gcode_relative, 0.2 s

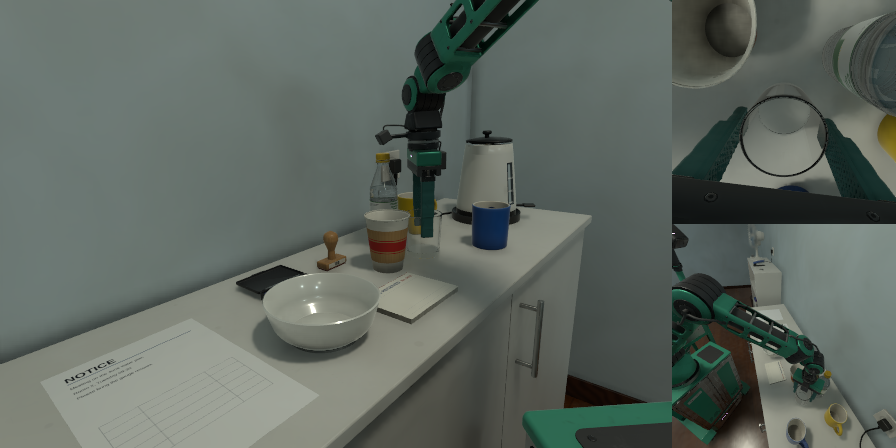R 899 159 64, 0 -1 -100, 100 -5 0, 79. Camera 42 367 319, 96 -2 -27, -4 -100 -5

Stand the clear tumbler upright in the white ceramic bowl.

G91 G1 X0.2 Y0.1 Z3.8 A0.0 B0.0 C0.0 S71.5
